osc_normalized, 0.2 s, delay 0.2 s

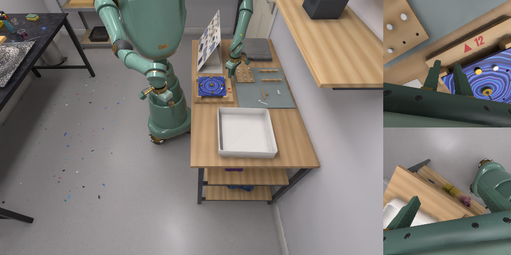R 598 -153 1058, 0 0 -100, -89 -45 0, 110. L 370 378 900, -1 0 -100, 42 -91 -1, 26. Base. Camera 1249 -270 1797, -54 22 -82, 39 92 -2

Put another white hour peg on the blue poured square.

[0.000, 0.000, 0.000, 0.000, 0.000, 0.000, -1.00, -0.137, 0.201, -0.039, 0.003, 0.010, 0.177, 0.53, 0.000, 0.000, 0.000]
